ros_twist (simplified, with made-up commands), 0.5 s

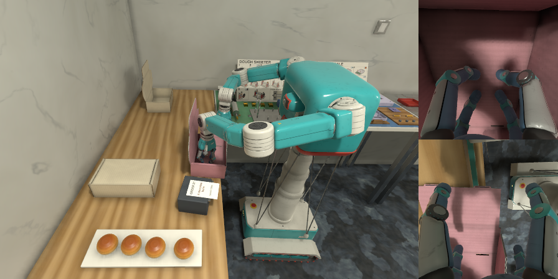R 436 -103 38, 3 -2 -100, -69 73 -3, 126, tips 0 -73 123, 73 0 123, 0 72 123, -73 0 123. L 515 131 21, 0 -1 -100, 73 68 -1, 36, tips 0 24 123, 25 0 123, 0 -25 123, -24 0 123. Base. Camera 500 903 692, 1 -81 -59, -100 -3 3

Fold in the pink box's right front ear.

right_twist: {linear: {x: -0.001, y: 0.001, z: -0.022}, angular: {x: 0.00, y: 0.00, z: 0.00}}
right_gripper: {position: 0.126}
right_thumb: {thumb_x: 0.000, thumb_y: 0.000, thumb_z: 0.000}
right_index: {index_x: 0.000, index_y: 0.000, index_z: 0.000}
right_middle: {middle_x: 0.000, middle_y: 0.000, middle_z: 0.000}
right_ring: {ring_x: 0.000, ring_y: 0.000, ring_z: 0.000}
left_twist: {linear: {x: 0.000, y: -0.001, z: -0.039}, angular: {x: 0.00, y: 0.01, z: 0.00}}
left_gripper: {position: 0.035}
left_thumb: {thumb_x: 0.000, thumb_y: 0.000, thumb_z: 0.000}
left_index: {index_x: 0.000, index_y: 0.000, index_z: 0.000}
left_middle: {middle_x: 0.000, middle_y: 0.000, middle_z: 0.000}
left_ring: {ring_x: 0.000, ring_y: 0.000, ring_z: 0.000}
cmd_vel: {linear: {x: 0.000, y: 0.000}, angular: {z: 0.000}}
